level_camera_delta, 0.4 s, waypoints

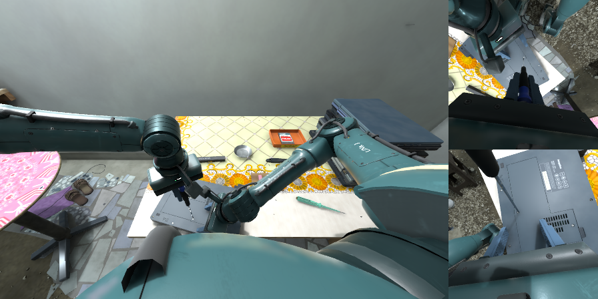R -67 534 201, -55 82 15, 26 -1 97, 66. L -110 384 210, 0 100 0, -89 0 -46, 17. Base. Head -20 45. Camera 573, 0 71 71, 100 0 0

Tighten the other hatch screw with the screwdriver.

R500503501501500499500 L503505500500605501483 B500500500
